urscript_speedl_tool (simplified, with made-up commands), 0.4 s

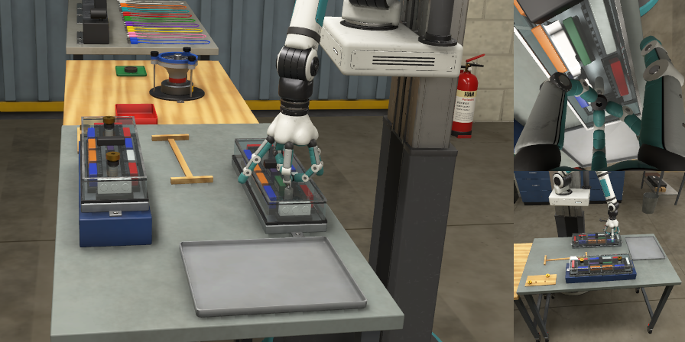R 102 645 1702, 0 100 0, 43 0 -90, 20, tips 0 -18 132, 89 -29 145, 10 14 132, -11 14 132, -96 -31 142. Base. Camera 1583, 2 35 94, 100 -5 0

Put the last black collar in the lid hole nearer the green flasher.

speedl(in_tool([0.000, -0.001, 0.024, 0.02, -0.01, 0.00]), a=5)
rq_move(248)
set_thumb([0.000, 0.000, 0.000])
set_index([0.000, 0.000, 0.000])
set_middle([0.000, 0.000, 0.000])
set_ring([0.000, 0.000, 0.000])
set_little([0.000, 0.000, 0.000])
set_base([0.000, 0.000, 0.000])
